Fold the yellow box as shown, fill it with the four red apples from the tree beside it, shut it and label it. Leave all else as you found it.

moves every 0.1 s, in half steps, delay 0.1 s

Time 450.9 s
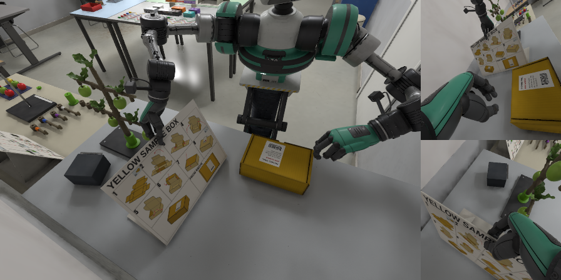C549 R455618357528580447417548528000t517540623i521552625m507551624r488548621l472551609e441571457 L577625339474596500596526502012t515467624i524439625m507439625r490460566l478461560e665609397

R540496569500486498500e487506557
R537498571502486498500e491506557
R533498574502482498500e490510563
R522500576502478498500e491520571
R516496577500476498500
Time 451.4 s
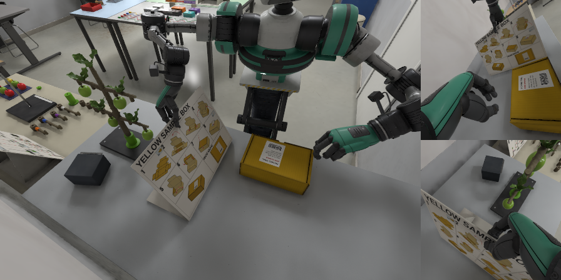C549 R463618375534580451414548518000t517540623i521552625m507550624r488547621l472551609e438573470 L577625339474596500596526502012t515467624i524439625m507439625r490460566l478461560e665610397

R514496579500474498500
R511498560502480498500
R503498529502490498500
hold
hold
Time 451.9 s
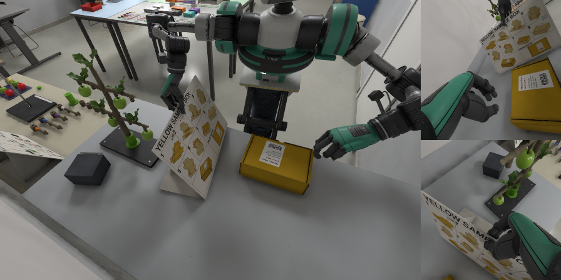C549 R466618389542580457412548504000t517540623i521552625m507550624r488547621l472551609e438578487 L577625340474596499596526502012t515467624i524439625m507439625r490460566l478461560e665609397

hold
hold
R499498520500486498500
R498498538500472498500
R494498548500468500500t503537479
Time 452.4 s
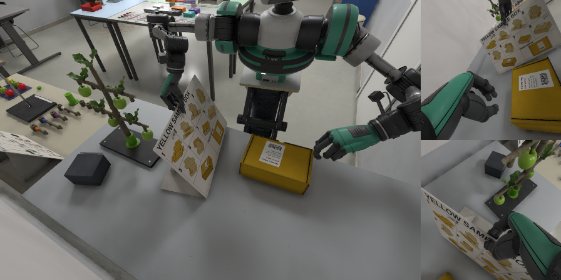C549 R466618392545580460413549498000t517540623i521552625m507550624r488547621l472551609e438579489 L577625339474596500596526502012t515467624i524439625m507439625r490460566l478461560e665609397

R492498547500468500500
R491498543500468500500
R487498543502468500500
R481498542502468498500e519526546
R480498539500468498500e518528539
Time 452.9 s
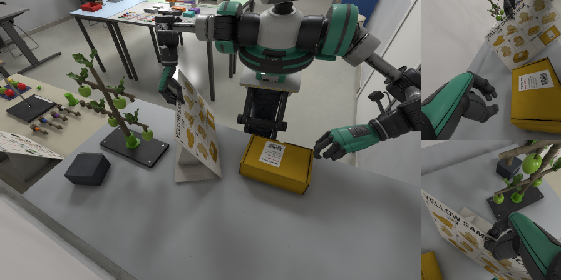C549 R464618404555580475417548473000t517540623i521552625m507550624r488547621l472551609e442585504 L577625339474596500596526502012t515467624i524439625m507439625r490460566l478461560e665609397

R478498537500468500500
R479500533502468500500
R480498523502468500500
R481500517502468500500
R480498513500468500500t503536479i498477487m499489493
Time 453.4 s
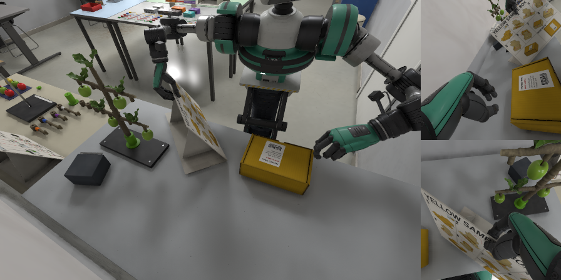C549 R459618413560580493429549449000t517540623i521552625m507550624r488547621l472551609e446590512 L577625339474596499596526502012t515467624i524439625m507439625r490460566l478461560e665609397

R482498511500468500500
R482498509502468500500m500491494
R485498508502468500500t503537479m503495498
R485498506500468500500
R485500504500470500500i497478488m501493496
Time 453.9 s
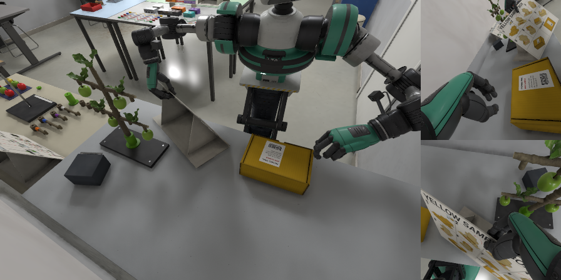C549 R454618416559580511447549431000t517540623i522552625m504550624r488547621l472551609e446589511 L577625339474596499596526502012t515467624i524439625m507439625r490460566l478461560e665609397

R486500502502470500500t502536479m500491495
R488500502502472500500
R490498500500474500500
R492498499500476500500m502494497
R492498499500476500500
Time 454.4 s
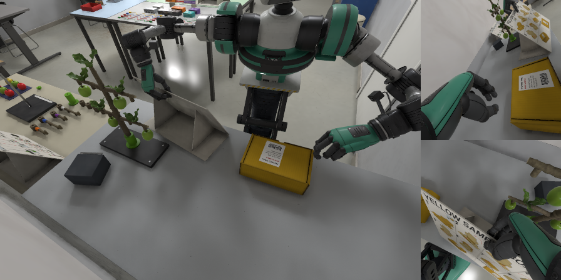C549 R450618417554580527469549418000t517539623i522552625m503550624r488547621l472551609e443586506 L577625339474596499596526502012t515467624i524439625m507439625r490460566l478461560e665609397

R492500499500478500500
R494500499500486500500m501492495
hold
hold
hold
R500500500500506500500t500520492i498488495m500496498r500498499 Lt500506500i500495500m500494500
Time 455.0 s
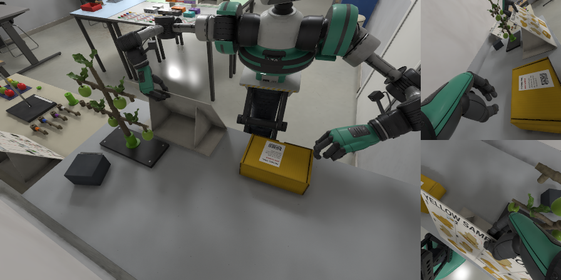C549 R449618417551580532478549415000t517539623i522552625m505550623r488547621l472551609e442585504 L577625339474596500596526502012t515467624i524439625m507439625r490460566l478461560e665609397

R499502496500510500500t500501500i500499500m500499500r500499500 Lt500511500i500489500m500489500
R497502495500512500500t500499500i500501500m500501500r500501500l500501500 Lt500516500i500484500m500484500
R499502496500512500500t500499500i501502500m500502500r500502500l500502500 Lt500515500i500485500m500485500
R500502498500508502500t500500499i500503500m500503500r500503500l500503500
R500500498500506502500t500499499i500503500m500503500r500503500l500504500
